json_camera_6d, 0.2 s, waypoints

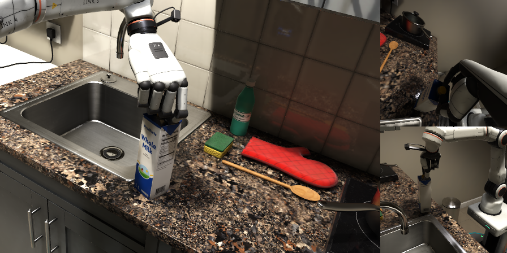R -68 -17 848, -15 84 52, 58 50 -64, 12, tips 22 41 154, 27 85 156, 9 64 89, -14 61 79, -31 60 72. Camera 1560, 15 -85 -51
{"arm": {"position": [-0.068, -0.017, 0.848], "rotation": [0.800, -0.203, 0.564, 0.580, 0.499, -0.644], "gripper": 0.012, "thumb": [0.022, 0.041, 0.154], "index": [0.027, 0.085, 0.156], "middle": [0.009, 0.064, 0.089], "ring": [-0.014, 0.061, 0.079], "little": [-0.031, 0.060, 0.072]}}

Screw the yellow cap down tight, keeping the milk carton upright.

{"arm": {"position": [-0.068, -0.017, 0.848], "rotation": [0.800, -0.201, 0.565, 0.580, 0.500, -0.644], "gripper": 0.013, "thumb": [0.023, 0.040, 0.153], "index": [0.027, 0.087, 0.154], "middle": [0.009, 0.064, 0.089], "ring": [-0.015, 0.060, 0.079], "little": [-0.031, 0.060, 0.072]}}
